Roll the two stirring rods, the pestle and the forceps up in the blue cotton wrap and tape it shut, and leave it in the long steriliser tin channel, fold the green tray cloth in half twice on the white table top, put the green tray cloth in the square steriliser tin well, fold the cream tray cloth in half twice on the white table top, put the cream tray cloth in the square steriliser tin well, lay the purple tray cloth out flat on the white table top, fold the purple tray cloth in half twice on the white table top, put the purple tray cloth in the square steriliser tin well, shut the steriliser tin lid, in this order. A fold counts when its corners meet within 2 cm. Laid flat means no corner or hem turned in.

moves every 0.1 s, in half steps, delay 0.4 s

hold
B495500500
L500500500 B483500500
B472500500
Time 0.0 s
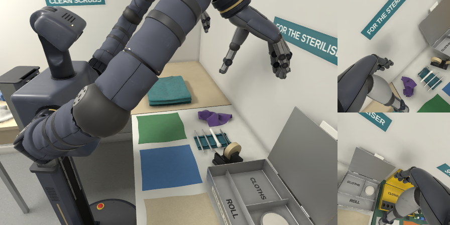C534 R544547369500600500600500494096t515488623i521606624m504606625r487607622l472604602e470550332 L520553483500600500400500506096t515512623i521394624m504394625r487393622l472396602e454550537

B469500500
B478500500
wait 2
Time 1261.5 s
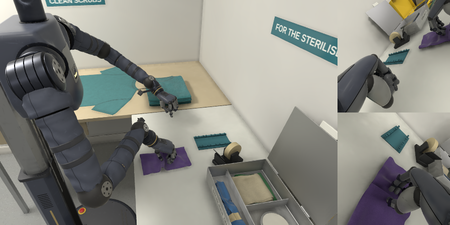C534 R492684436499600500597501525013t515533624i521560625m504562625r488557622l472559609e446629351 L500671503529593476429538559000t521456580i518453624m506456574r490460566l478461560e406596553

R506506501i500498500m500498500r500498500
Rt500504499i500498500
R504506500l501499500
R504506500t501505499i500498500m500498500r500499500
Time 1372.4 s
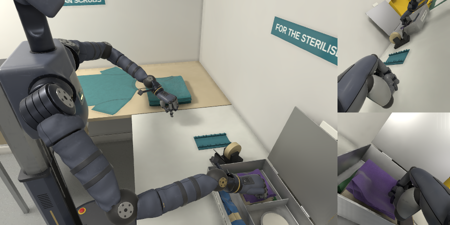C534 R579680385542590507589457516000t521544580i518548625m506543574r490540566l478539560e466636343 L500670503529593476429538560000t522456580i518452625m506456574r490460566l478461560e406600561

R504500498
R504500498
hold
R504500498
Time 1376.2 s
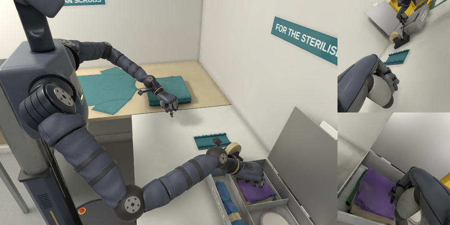C534 R575671390529596500596471503000t521544580i518548625m506543574r490540566l478539560e470633345 L500670503529593476429538560000t522456580i518452625m506456574r490460566l478461560e406600561

R494504503500516496500
R494504503500514496500
R494504503500514498500
R496502502498516498500
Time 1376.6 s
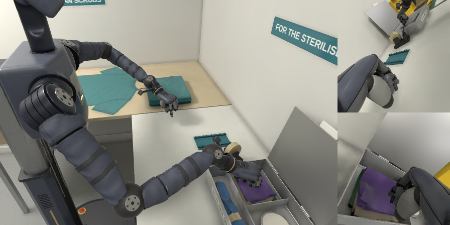C534 R574672390531595496595469492000t521544580i518548625m506543574r490540566l478539560e469636348 L500670503529593476429538560000t522456580i518452625m506456574r490460566l478461560e406600561

R496502502498516496500
R494502503500516496500
R492504503500514498500
R494504503500514498500
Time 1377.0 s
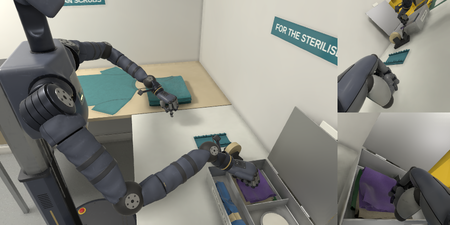C534 R573673391533594492592467481000t521544580i518548625m506543574r490540566l478539560e468639352 L500670503529593476429538560000t522456580i518452625m506456574r490460566l478461560e406600561

R496504502500516496500
R496502502498516496500
R494502505498514498500
R494502505500514498500
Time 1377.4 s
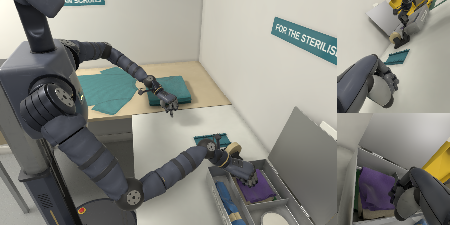C534 R572673391533593487589464471000t521544580i518548625m506543574r490540566l478539560e468641357 L500670503529593476429538560000t522456580i518452625m506456574r490460566l478461560e406600561

R494504503500516496500
R494504501500516496500
R494504503500514498500
R496506502498516498500
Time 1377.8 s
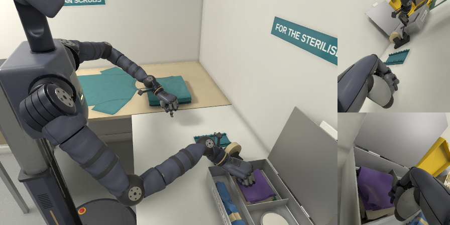C534 R571674392534593483584462461000t521544580i518548625m506543574r490540566l478539560e468642362 L500670503529593476429538560000t522456580i518452625m506456574r490460566l478461560e406600561

R496506500498516496500
R494510503498514496500
R494514501498514498500
R496518498500510498500e505496512
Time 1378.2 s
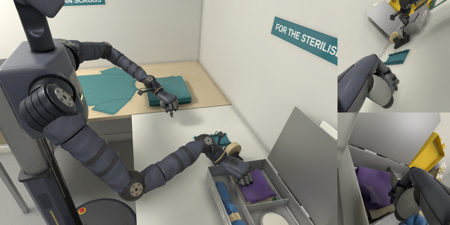C534 R570675392534592479578460452000t521544580i518548625m506543574r490540566l478539560e468643366 L500670503529593476429538560000t522456580i518452625m506456574r490460566l478461560e406600561

R497518494500506498500e502498502
R499512494
R500506498
hold
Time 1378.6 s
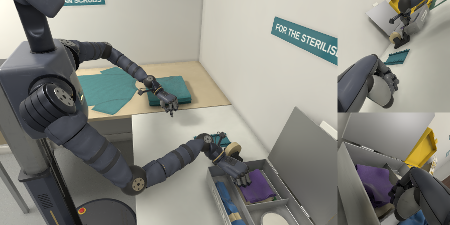C534 R569677392533591474571458444000t521544580i518548625m506543574r490540566l478539560e468643372 L500670503529593476429538560000t522456580i518452625m506456574r490460566l478461560e406600561

hold
hold
R499502494
R501502490
R503500488
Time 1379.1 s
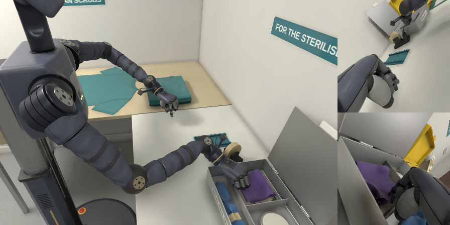C534 R568680392533590473569457442000t521544580i518548625m506543574r490540566l478539560e469643372 L500670503529593476429538560000t522456580i518452625m506456574r490460566l478461560e406600561

R503500488
R503500488500500500500
R503500490
hold
Ri499500500
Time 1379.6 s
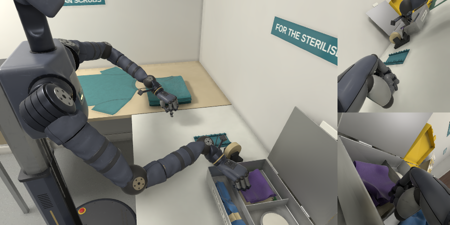C534 R569680390533590473569457442000t521544580i518548625m506543574r490540566l478539560e469643371 L500670503529593476429538560000t522456580i518452625m506456574r490460566l478461560e406600561

R500500500
hold
R500498500
R500490498500502500500
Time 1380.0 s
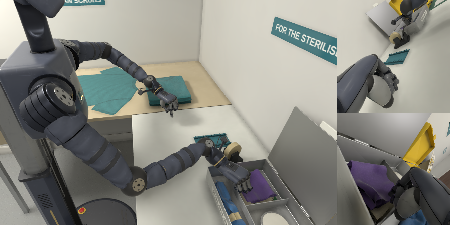C534 R569680388533590473569457442000t521544580i517548625m506543574r490540566l478539560e469643370 L500670503529593476429538560000t522456580i518452625m506456574r490460566l478461560e406600561

R500480498500504500500
R500478500500506500500
R500480500500510502500
R500482500500512502500
R500482500502512500500
R498482500502512500500
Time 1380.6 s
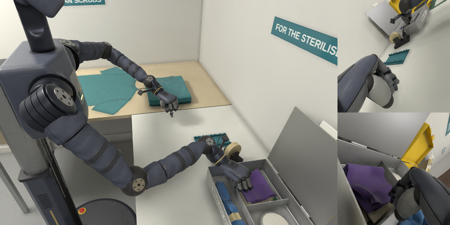C534 R569677388532590472568457440000t521544580i517548625m506543574r490540566l478539560e469643370 L500670503529593476429538560000t522456580i518452625m506456574r490460566l478461560e406600561

R498482500500512502500
R500484500500510502500
R500486500500508500500
hold
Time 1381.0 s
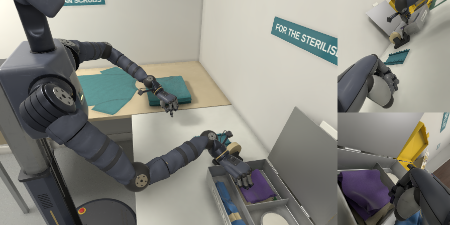C534 R569673388529591470563458434000t521544580i517548625m506543574r490540566l478539560e471641373 L500670503529593476429538560000t522456580i518452625m506456574r490460566l478461560e406600561

hold
hold
hold
hold
